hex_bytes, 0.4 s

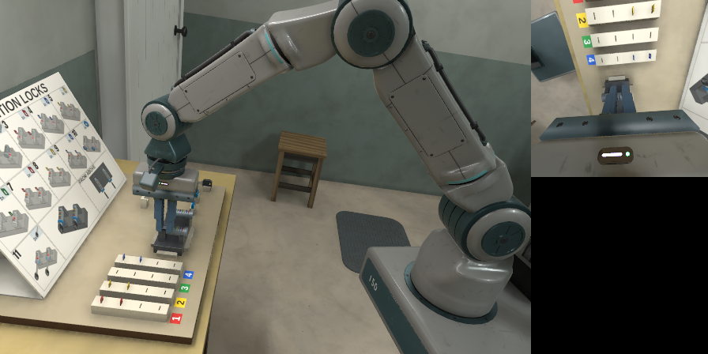R -131 473 640, -1 100 0, -100 -1 2, 9. Base. Camera 1390, 7 47 88, 99 -14 0

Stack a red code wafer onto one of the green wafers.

C108D6802800800800E9E800800800
